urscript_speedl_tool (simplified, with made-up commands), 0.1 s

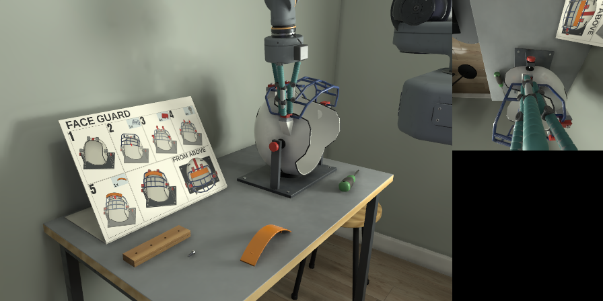R 164 223 1040, 8 99 9, -99 9 -11, 13. Camera 472, 0 31 95, 100 0 0

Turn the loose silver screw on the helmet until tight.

speedl(in_tool([0.000, 0.001, 0.005, 0.00, 0.00, 0.00]), a=5)
rq_move(255)
